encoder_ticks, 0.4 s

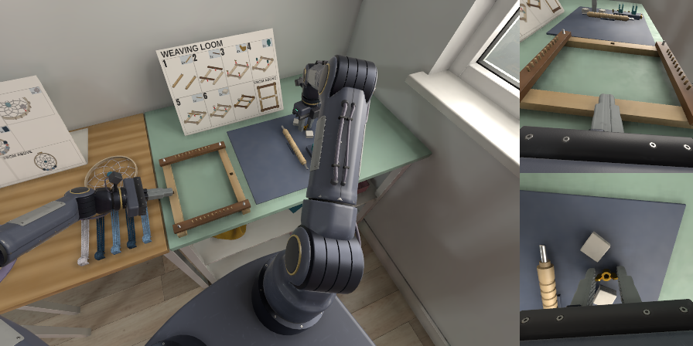R joints 36 50 -9 59 -10 59 -31, 486 -577 21, 0 0 -100, -9 -100 0, 29. L joints 21 72 29 80 20 50 60, 508 -21 31, -16 -90 -41, -98 18 0, 0. Torso joints 481. Base. Head -35 56. Camera 29 -42 703, 46 -32 -83, -57 -82 0
2453,2615,1948,2715,1937,2719,1690,29,2287,2862,2382,2953,2272,2622,2732,0,481,0,0,2048,1650,2684

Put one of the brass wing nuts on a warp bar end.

2444,2587,1947,2711,1937,2752,1691,0,2279,2864,2365,2951,2259,2608,2737,0,480,0,0,2048,1651,2684
